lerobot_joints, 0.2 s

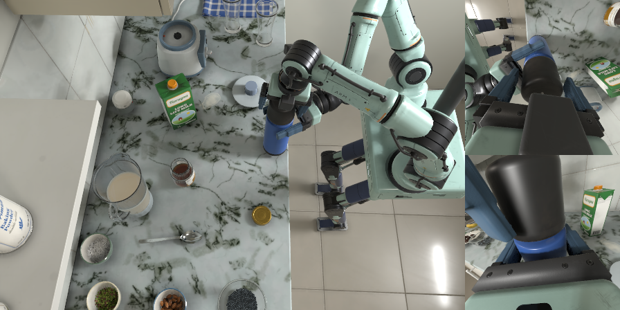R joints -5 19 39 136 22 -60 136, 386 79 179, 90 42 -9, 42 -91 0, 76. L joints -30 15 2 71 -19 90 110, 372 71 249, 9 -11 -99, 98 -14 10, 94. Torso joints 292. Camera 459 589 1092, 4 -41 -91, -100 -4 -2
{"right_j1.pos": -4.8, "right_j2.pos": 18.9, "right_j3.pos": 39.4, "right_j4.pos": 135.9, "right_j5.pos": 22.5, "right_j6.pos": -59.9, "right_j7.pos": 136.3, "right_grip.pos": 81, "left_j1.pos": -30.0, "left_j2.pos": 15.2, "left_j3.pos": 1.8, "left_j4.pos": 70.6, "left_j5.pos": -18.7, "left_j6.pos": 89.9, "left_j7.pos": 110.0, "left_grip.pos": 100, "t1.pos": 292.3}

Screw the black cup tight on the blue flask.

{"right_j1.pos": -4.8, "right_j2.pos": 18.7, "right_j3.pos": 39.5, "right_j4.pos": 135.9, "right_j5.pos": 22.6, "right_j6.pos": -59.7, "right_j7.pos": 136.3, "right_grip.pos": 70, "left_j1.pos": -34.7, "left_j2.pos": 18.4, "left_j3.pos": -3.6, "left_j4.pos": 66.4, "left_j5.pos": -19.0, "left_j6.pos": 95.1, "left_j7.pos": 148.0, "left_grip.pos": 100, "t1.pos": 292.4}
